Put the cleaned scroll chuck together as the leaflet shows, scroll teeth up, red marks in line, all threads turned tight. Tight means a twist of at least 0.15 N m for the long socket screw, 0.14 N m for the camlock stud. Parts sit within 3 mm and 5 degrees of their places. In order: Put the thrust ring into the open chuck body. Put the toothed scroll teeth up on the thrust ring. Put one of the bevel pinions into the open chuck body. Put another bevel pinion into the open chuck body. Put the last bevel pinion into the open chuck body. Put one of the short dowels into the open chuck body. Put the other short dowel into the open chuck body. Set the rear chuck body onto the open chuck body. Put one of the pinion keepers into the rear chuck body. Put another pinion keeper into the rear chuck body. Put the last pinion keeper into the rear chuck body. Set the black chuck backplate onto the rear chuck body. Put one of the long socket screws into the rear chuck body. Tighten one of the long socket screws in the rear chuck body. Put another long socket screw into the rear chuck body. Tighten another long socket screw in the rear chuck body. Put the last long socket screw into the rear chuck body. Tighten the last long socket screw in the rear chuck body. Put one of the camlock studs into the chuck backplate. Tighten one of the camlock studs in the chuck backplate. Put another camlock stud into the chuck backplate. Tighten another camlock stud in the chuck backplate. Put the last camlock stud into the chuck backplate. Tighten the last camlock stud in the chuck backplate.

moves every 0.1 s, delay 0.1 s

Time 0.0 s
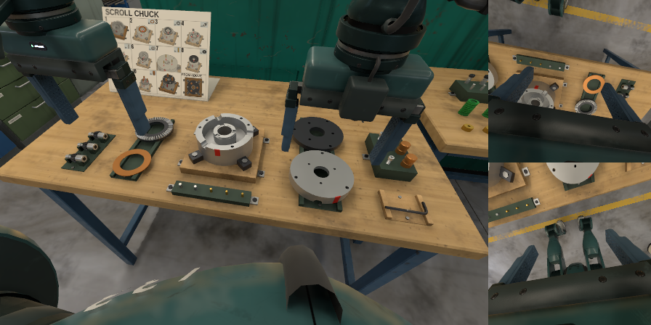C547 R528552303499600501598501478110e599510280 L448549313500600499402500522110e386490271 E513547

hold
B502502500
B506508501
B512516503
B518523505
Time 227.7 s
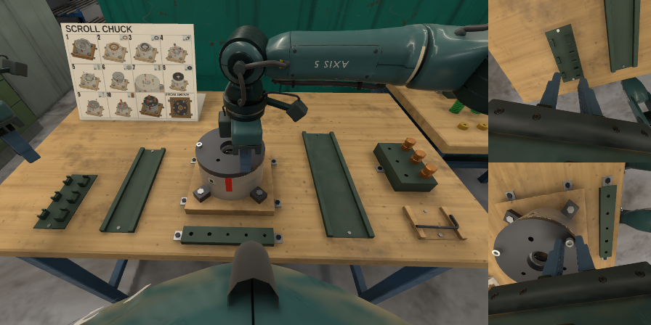C547 R499582326500600500536500407020e572525307 L390578326500600500586500448029e367537256 E502547

R500500500500443500500
R500500500500443500500
R500500500499444500500
R500500500499443500500
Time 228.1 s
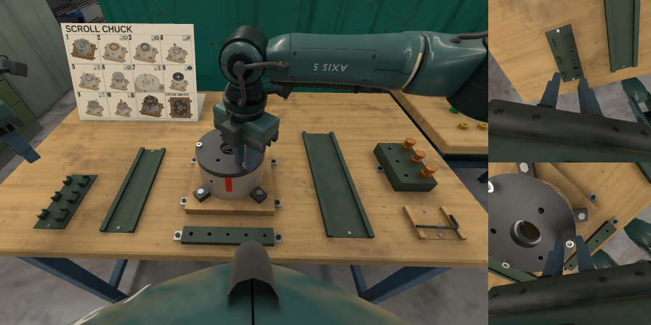C547 R499582326500600500589500454020e572527307 L390578326500600500586500448029e367537256 E502547

R500500500500443500500e500501500
R500500500500443501500
R500500500499445500500
R500500500500445500500
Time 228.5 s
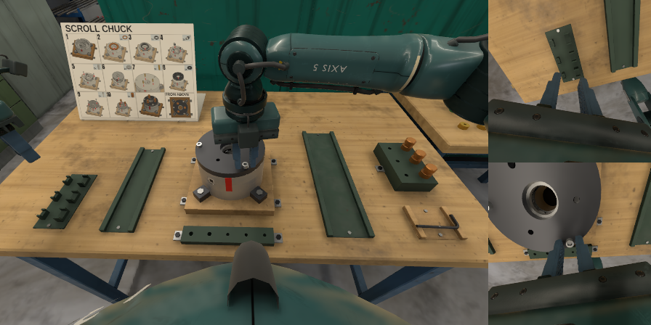C547 R499582326500600500594500534020e572528308 L390578326500600500586500448029e367537256 E502547

R499500500500448500500
R500500500500466500500
hold
R500500500500498500500
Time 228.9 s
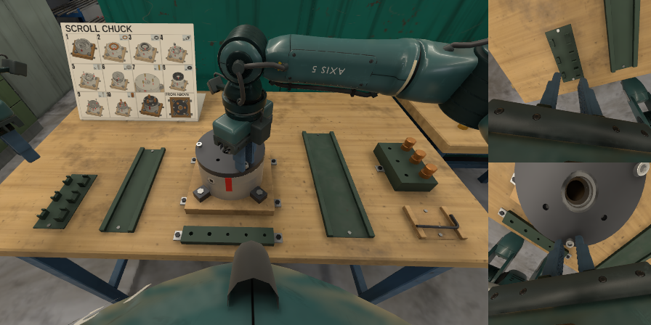C547 R499582326500600500558500581020e572529308 L390578326500600500586500448029e367537256 E502547

hold
hold
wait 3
R500501500
hold
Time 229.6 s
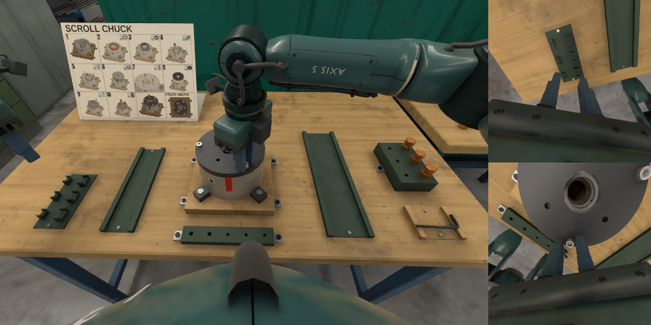C547 R499582326500600500558500582020e572529308 L390578326500600500586500448029e367537256 E502547

hold
hold
R500500500500510500480
R500500500500522500500
R500500500500537500500
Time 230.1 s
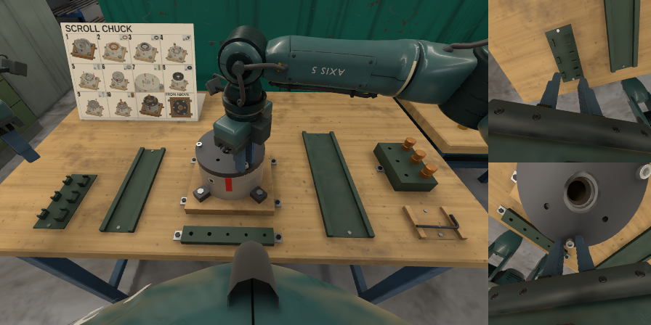C547 R499582326500600500570500572013e572529308 L390578326500600500586500448029e367537256 E502547

R500499500500548500500e501493499
R500499500500555500500
R500499500500557500500
R500499500500557500500
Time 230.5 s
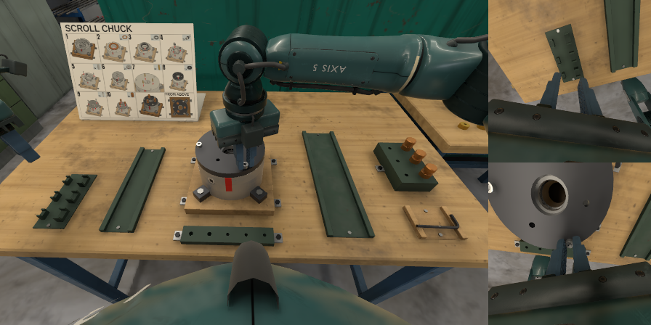C547 R499582326500600500600500505012e572527307 L390578326500600500586500448029e367537256 E502547

R500499499500557499500
R499499499500557499500
R499499500500556499500
R499499500501556500500
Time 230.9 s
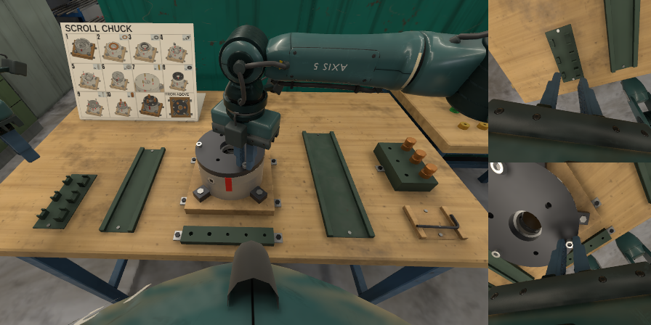C547 R499582326500600500578500437012e572526307 L390578326500600500586500448029e367537256 E502547

R499499500501556500500
R499499500500556500500e499491499
R499499500500557500500
R499499500501556500500
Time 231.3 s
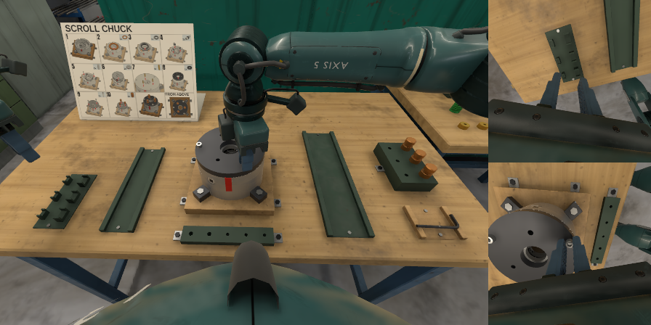C547 R499583326500600500506500400012e572523307 L390578326500600500586500448029e367537256 E502547

R499499500501556499500
R499499500500556500500
R499499501501556500500
R499499501501556500500
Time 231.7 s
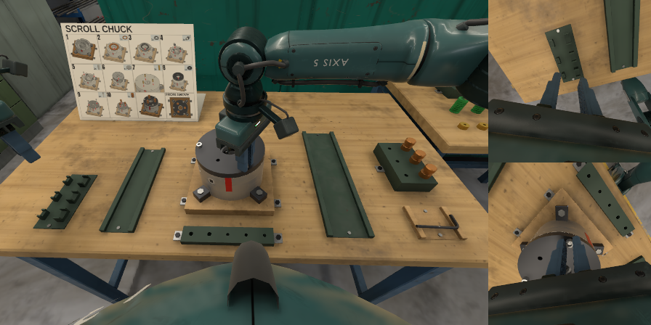C547 R499583325500600500424500435012e571521307 L390578326500600500586500448029e367537256 E502547

R499499501501556499500
R499499501501557499500
R499499501501556500500e498490498
R500499501501557500500
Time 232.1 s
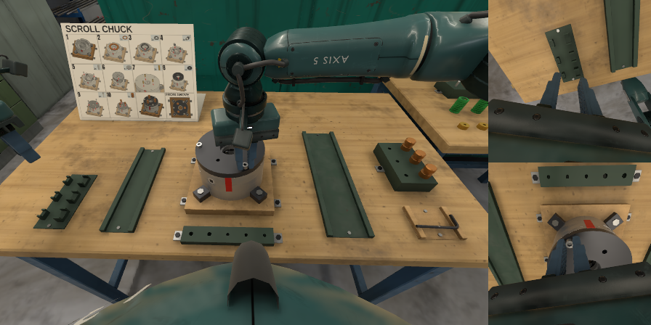C547 R499583325500600500400500502012e571518306 L390578326500600500586500448029e367537256 E502547

R500499501500556500500
R500499501500556500500
R500499501501557499500
R500499501501556499500
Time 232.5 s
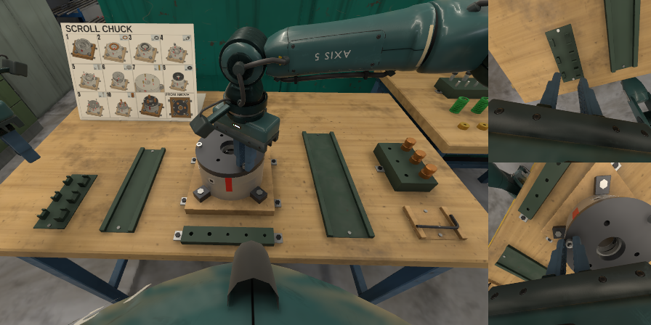C547 R499583326500600500442500581012e570515305 L390578326500600500586500448029e367537256 E502547

R500499501500552499500
R500499501500533500500
R500499501500513500500
hold
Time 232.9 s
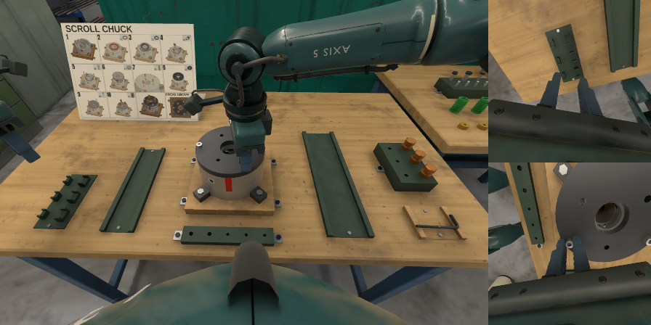C547 R499583326500600500488500599012e569513305 L390578326500600500586500448029e367537256 E502547

hold
R500499500500490500510
R500499500500478500508
R501499500500462500500e501503501
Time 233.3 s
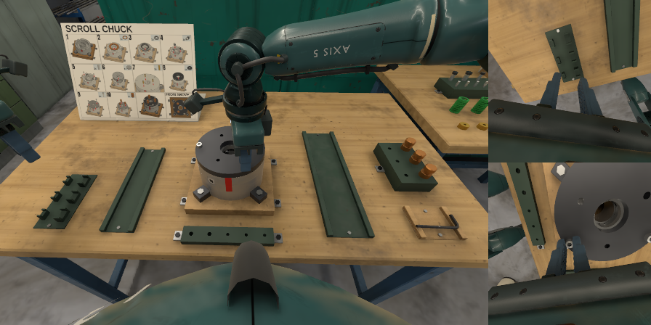C547 R499582326500600500479500598019e569513305 L390578326500600500586500448029e367537256 E502547

R500500500500449500500
R500500500500443500500
R500501500500443500500
R500500500499442500500
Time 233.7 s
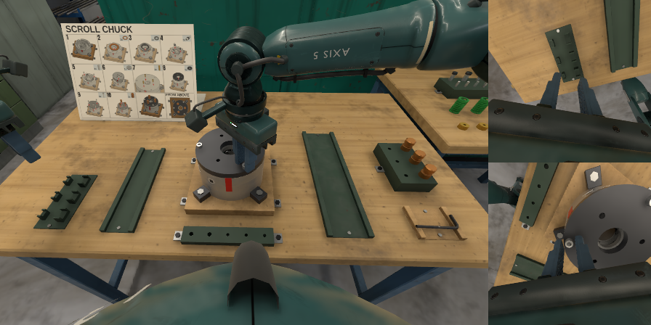C547 R499582326500600500419500559020e570516306 L390578326500600500586500448029e367537256 E502547

R500500500499442500500
R500500500500442501500
R500501500500443501500
R500500500500442500500
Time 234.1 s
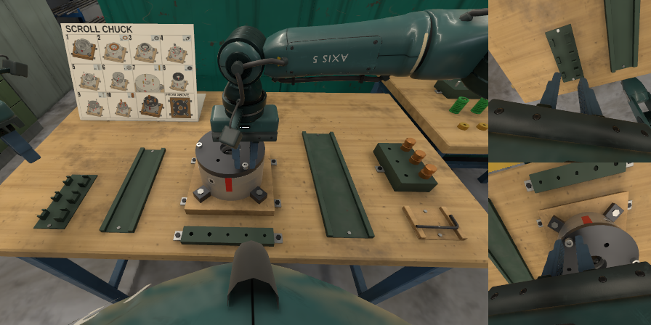C547 R499582326500600500402500479020e571520306 L390578326500600500586500448029e367537256 E502547

R500500500500442500500
R500500500500442501500e502503500
R500500500499442501500
R500500500500442500500
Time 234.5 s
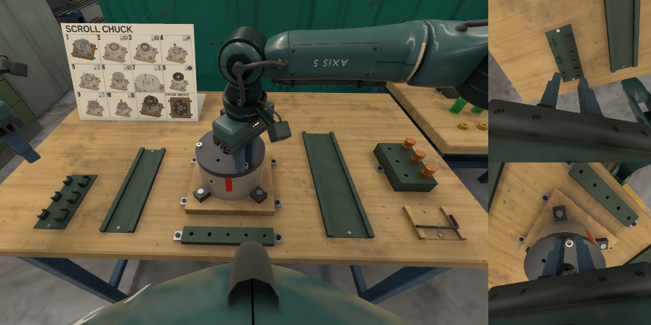C547 R499582326500600500451500413020e572522307 L390578326500600500586500448029e367537256 E502547

R500500500500442500500
R500500500500442500500
R500500500499443500500
R500500500499443500500
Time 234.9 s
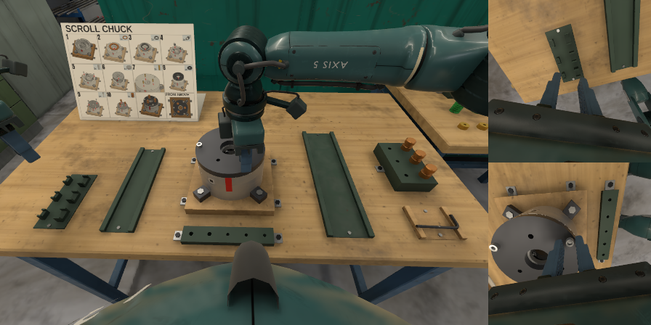C547 R499582326500600500543500410020e572525307 L390578326500600500586500448029e367537256 E502547

R500500500500442501500
R500500500500442501500
R500500500500442500500
R500500500500442500500e500500500
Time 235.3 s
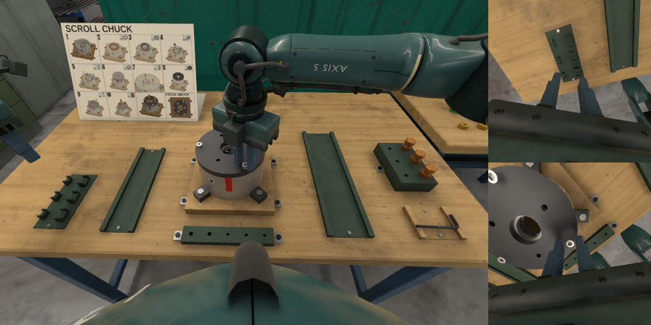C547 R499582326500600500596500474020e572528307 L390578326500600500586500448029e367537256 E502547

R500500500500447500500
R500500500500466500500
R500500500499487500500
R500500500
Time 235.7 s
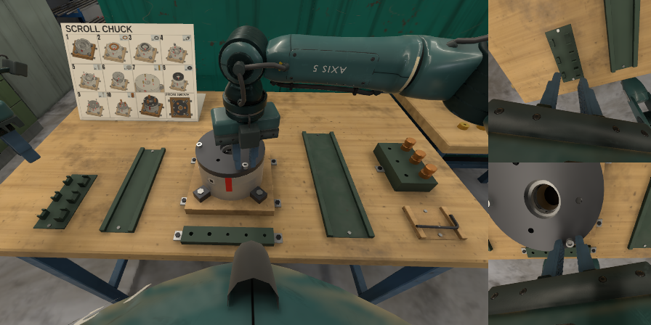C547 R499582326500600500597500524020e572528307 L390578326500600500586500448029e367537256 E502547

hold
R500500500500502500480
R500500500501510500500
R500500500501521500500
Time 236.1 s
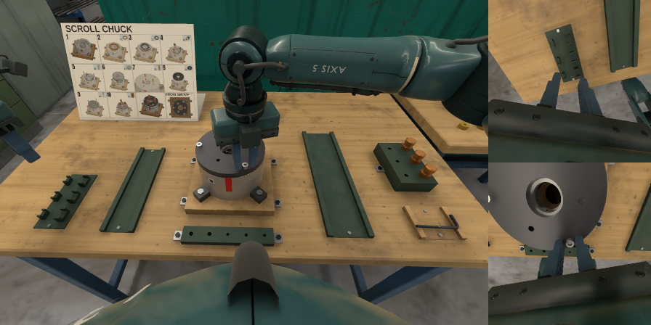C547 R499582326500600500598500522015e572528307 L390578326500600500586500448029e367537256 E502547

R500500500500536500500
R500500500500548500500
R499500500500554500500
R499500500500555500500
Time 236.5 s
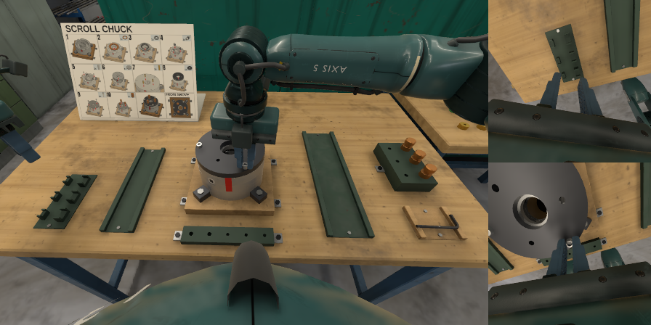C547 R499582326500600500590500456010e572527307 L390578326500600500586500448029e367537256 E502547

R499500500500555499500
R499500500500555499500e499492499
R499500500500556500500
R499500500501556500500
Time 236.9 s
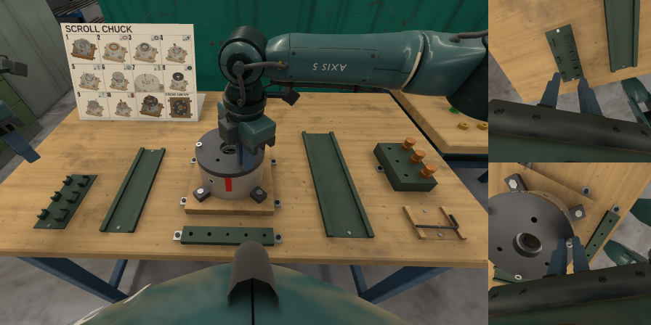C547 R499582326500600500530500405010e572524307 L390578326500600500586500448029e367537256 E502547

R499500500501555500500
R499500500500555500500
R499500500500555500500
R499499501501555500500
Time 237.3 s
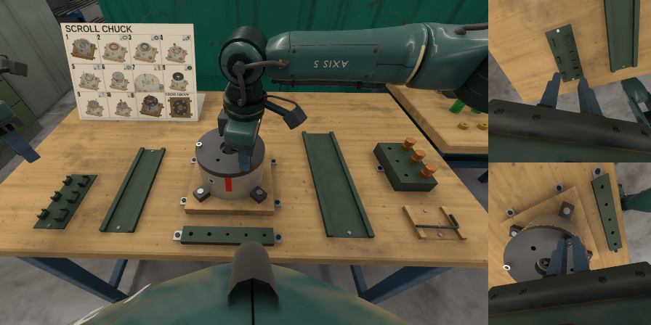C547 R499582326500600500452500412010e572523307 L390578326500600500586500448029e367537256 E502547

R499499501501555499500
R499499501500554499500e497491499
R499499501500548500500
R499499501501540500500
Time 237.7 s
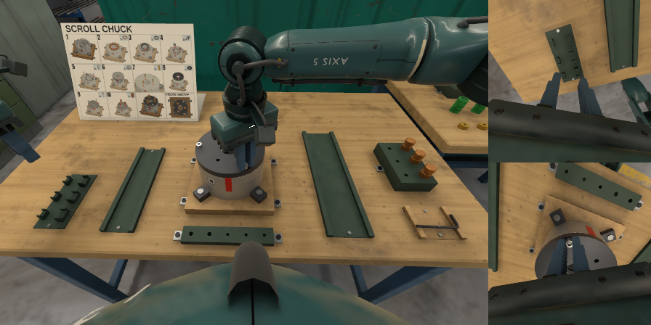C547 R499583326500600499407500463010e571520306 L390578326500600500586500448029e367537256 E502547

R499499501501536500500
R499499501501536500500
R500499501501536500500
R500499501501535499500
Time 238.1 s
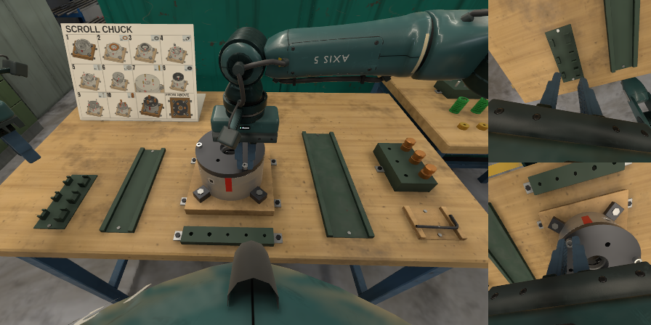C547 R499583326500600500401500517010e571518306 L390578326500600500586500448029e367537256 E502547

R500499501501535499500
R500499501500536500500
R500499501500536500500
R500499501500535500500e497491498
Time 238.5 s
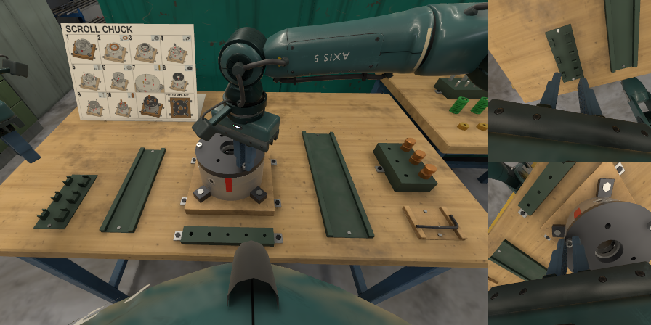C547 R499583326500600500422500563011e571516306 L390578326500600500586500448029e367537256 E502547

R500500500500493500500
hold
hold
hold
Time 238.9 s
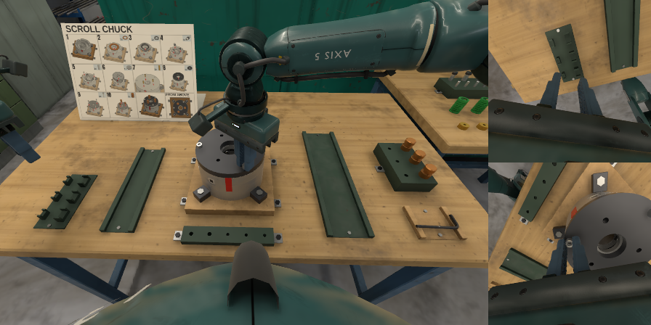C547 R499583326500600500423500563011e570516305 L390578326500600500586500448029e367537256 E502547

hold
R500500500500510500500
R500500500500521500500
R500500500500526500500
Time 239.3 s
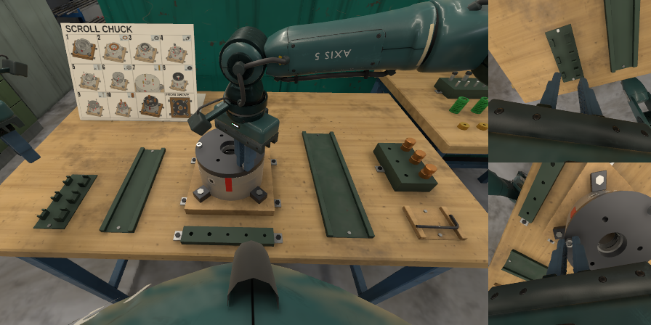C547 R499583326499600500432500573011e570515305 L390578326500600500586500448029e367537256 E502547

R500500500500526500500
R500500500500524500500
R500500500500519499500
R500500500500510499500
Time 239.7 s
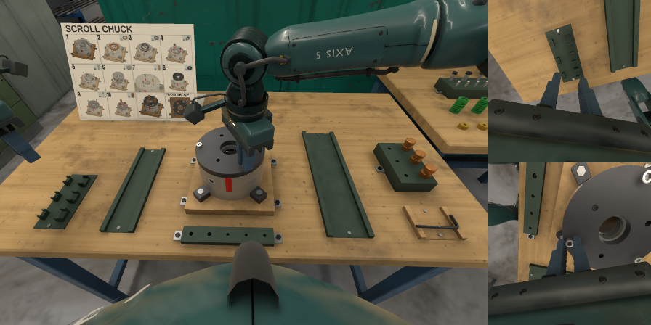C547 R499583326499600500459500591012e570514305 L390578326500600500586500448029e367537256 E502547

R500500500500504500500
hold
hold
R500500500500491500510
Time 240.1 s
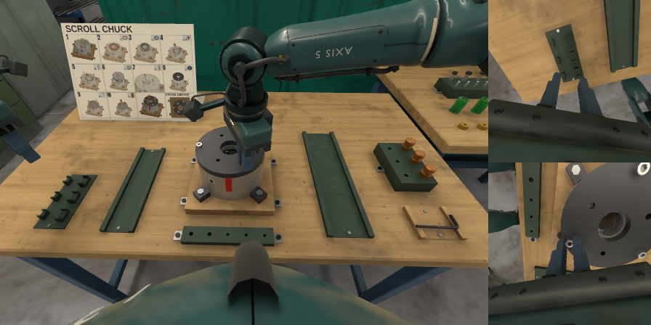C547 R499583326499600500462500593012e570514305 L390578326500600500586500448029e367537256 E502547

R500500500500479500508
R500500500499466500500
R500500500499457500500
R500500500500452500500
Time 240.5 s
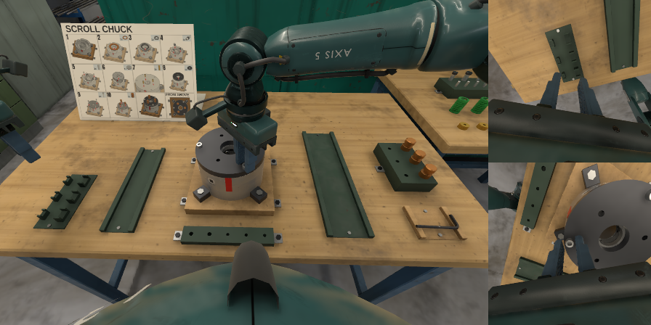C547 R499583326499600499426500567020e571516305 L390578326500600500586500448029e367537256 E502547

R500500500500451500500
R500500500500451500500
R500501500500451501500
R500501500500451501500
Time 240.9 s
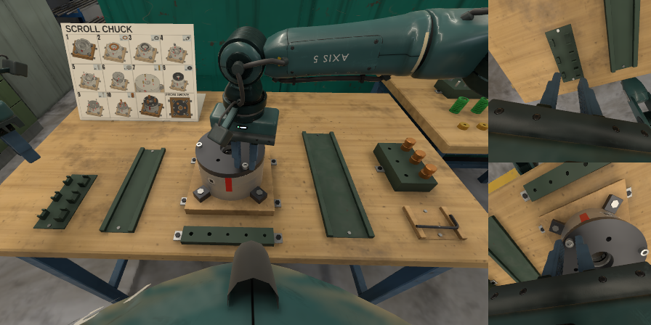C547 R499583326500600500400500493020e571519306 L390578326500600500586500448029e367537256 E502547

R500500500500454500500
R500500500500471500500
hold
hold
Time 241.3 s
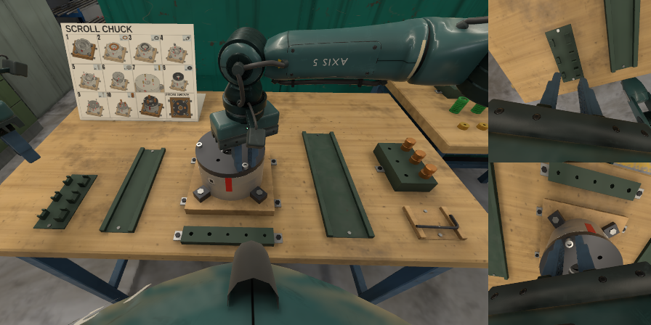C547 R499583326500600500409500459020e571521307 L390578326500600500586500448029e367537256 E502547

R500500500500500500500
hold
R500500500500502500480
R500500500500510500500
R500500500500519500500
R500500500500527500500
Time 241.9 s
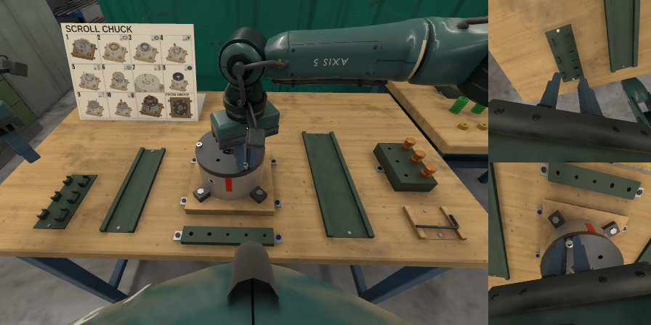C547 R499583326500600499405500467011e571521306 L390578326500600500586500448029e367537256 E502547

R500500500500500500500
hold
hold
hold
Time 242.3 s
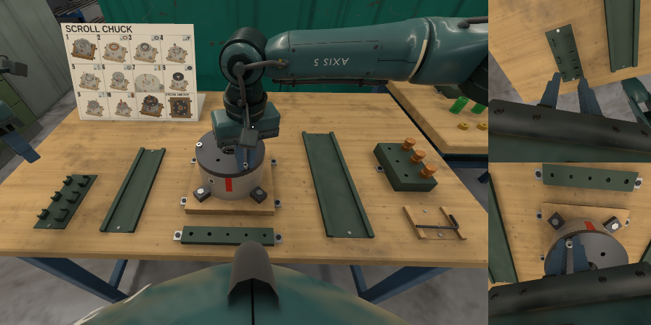C547 R499583326500600499404500471011e571521307 L390578326500600500586500448029e367537256 E502547

hold
R500500500500502500500
R500500500500511500500
R500500500500521500500
R500500500500526500500
R500500500500526500500
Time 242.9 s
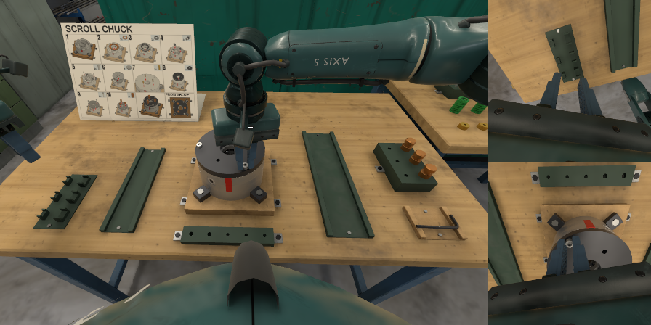C547 R499583325500600499401500490011e571520306 L390578326500600500586500448029e367537256 E502547

R500500500500523500500
R500500500500519500500
R500500500500511499500
hold
